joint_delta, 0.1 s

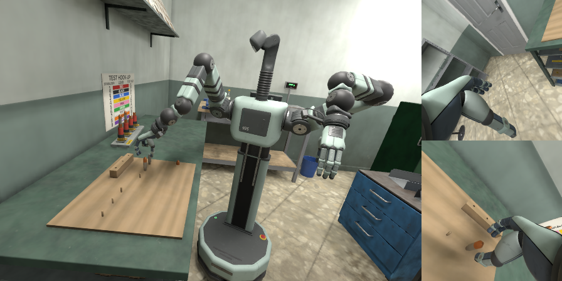R joints 141 5 -1 107 39 -16 55, 491 -376 93, 0 0 -100, 24 -97 0, 46, tips 13 10 105, 20 68 105, 5 69 105, -8 34 55. L joints 152 49 50 110 65 -8 -33, 504 267 242, 0 0 -100, -100 0 0, 81, tips 13 10 103, 18 -89 104, 3 -89 105, -11 -90 102. Torso joints 706. Base. Camera 1077 158 455, -87 -35 -34, -41 91 11

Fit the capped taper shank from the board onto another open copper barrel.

R482503501497498513508491t500505500i500495500m500495500r500500500 B500500500
